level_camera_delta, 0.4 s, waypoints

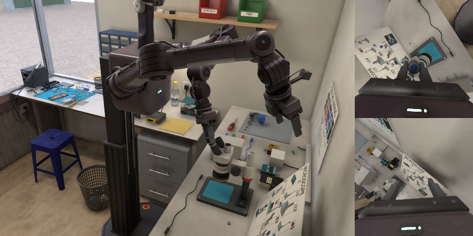R 358 407 754, 44 88 15, 32 0 -95, 76. L 156 607 978, 24 89 -39, -31 45 84, 29. Base. Camera 904, 1 46 89, 100 -3 0

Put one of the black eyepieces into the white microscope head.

R500500500 L504506498500500500471 B500500500
